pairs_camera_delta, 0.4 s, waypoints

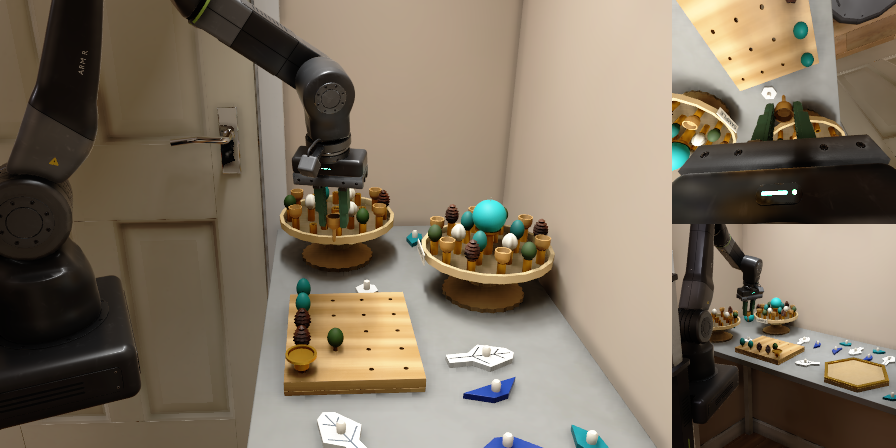R -4 -9 1021, 5 83 56, -97 -8 22, 24. Base. Camera 559, -1 -92 -39

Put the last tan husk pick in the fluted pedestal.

position x=+0 y=-86 z=+119 rotation rx=+0.4 ry=+0.1 rz=-0.1 grip=-4 | base forward=+0 left=+0 turn_left=+0.0
